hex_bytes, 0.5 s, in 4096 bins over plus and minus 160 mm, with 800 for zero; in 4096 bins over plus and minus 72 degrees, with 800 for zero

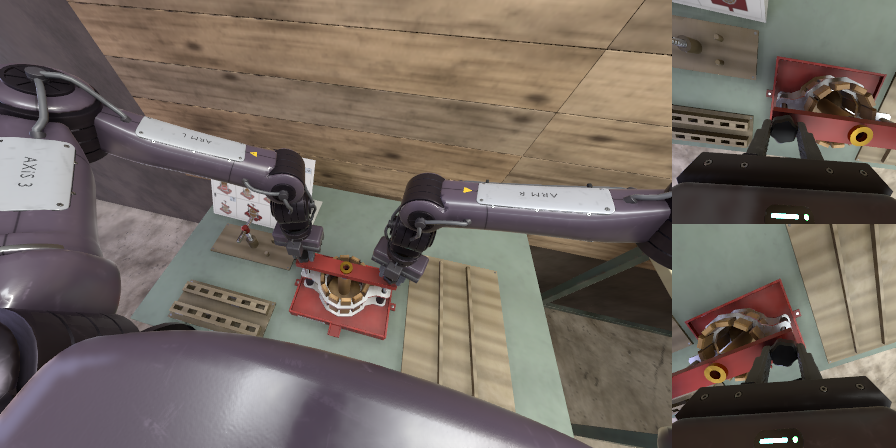R 141 576 244, 0 100 0, 85 0 -52, 36. L -87 575 305, 1 100 1, 98 0 -19, 36. Base. Camera 798, 0 82 58, 100 0 0

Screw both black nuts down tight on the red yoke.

7FE8078058027FFE38BE67FF7F98057FB7FFDCDBF5800800800
